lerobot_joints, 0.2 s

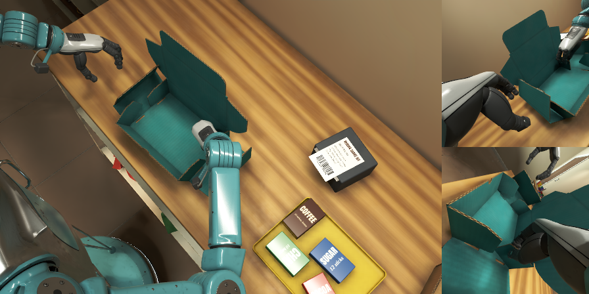R joints 51 31 -55 91 63 -53 -40, 539 -84 832, 27 1 -96, 22 97 7, 0, tips 14 42 124, 20 54 125, 3 54 125. L joints 42 68 -45 128 50 -51 47, 462 216 937, 7 -27 -96, -95 26 -14, 55, tips 15 -12 124, 21 -82 125, 4 -82 126. Torso joints 294. Base. Camera 217 -461 1858, 29 31 -90, 71 -71 -2
{"right_j1.pos": 51.2, "right_j2.pos": 30.9, "right_j3.pos": -55.2, "right_j4.pos": 91.0, "right_j5.pos": 63.0, "right_j6.pos": -53.4, "right_j7.pos": -39.7, "right_grip.pos": 0, "right_thumb_x.pos": 14.3, "right_thumb_y.pos": 42.1, "right_thumb_z.pos": 123.9, "right_index_x.pos": 20.0, "right_index_y.pos": 54.0, "right_index_z.pos": 125.0, "right_middle_x.pos": 3.3, "right_middle_y.pos": 53.7, "right_middle_z.pos": 125.1, "left_j1.pos": 41.7, "left_j2.pos": 67.6, "left_j3.pos": -44.9, "left_j4.pos": 128.3, "left_j5.pos": 49.9, "left_j6.pos": -51.3, "left_j7.pos": 46.8, "left_grip.pos": 57, "left_thumb_x.pos": 14.9, "left_thumb_y.pos": -11.8, "left_thumb_z.pos": 124.2, "left_index_x.pos": 20.8, "left_index_y.pos": -81.7, "left_index_z.pos": 125.2, "left_middle_x.pos": 3.9, "left_middle_y.pos": -81.7, "left_middle_z.pos": 125.5, "t1.pos": 293.9, "forward.pos": 0.0, "left.pos": 0.0, "turn_left.pos": 0.0}

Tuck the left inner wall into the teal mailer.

{"right_j1.pos": 51.1, "right_j2.pos": 30.7, "right_j3.pos": -55.4, "right_j4.pos": 90.3, "right_j5.pos": 63.3, "right_j6.pos": -53.5, "right_j7.pos": -40.0, "right_grip.pos": 0, "right_thumb_x.pos": 23.0, "right_thumb_y.pos": 70.8, "right_thumb_z.pos": 108.9, "right_index_x.pos": 20.0, "right_index_y.pos": 34.8, "right_index_z.pos": 115.4, "right_middle_x.pos": 4.5, "right_middle_y.pos": 43.6, "right_middle_z.pos": 120.1, "left_j1.pos": 32.3, "left_j2.pos": 71.1, "left_j3.pos": -42.4, "left_j4.pos": 129.1, "left_j5.pos": 43.4, "left_j6.pos": -41.1, "left_j7.pos": 57.2, "left_grip.pos": 58, "left_thumb_x.pos": 15.0, "left_thumb_y.pos": -11.9, "left_thumb_z.pos": 124.3, "left_index_x.pos": 20.8, "left_index_y.pos": -81.5, "left_index_z.pos": 125.3, "left_middle_x.pos": 3.8, "left_middle_y.pos": -82.1, "left_middle_z.pos": 124.7, "t1.pos": 293.7, "forward.pos": 0.0, "left.pos": 0.0, "turn_left.pos": 0.0}
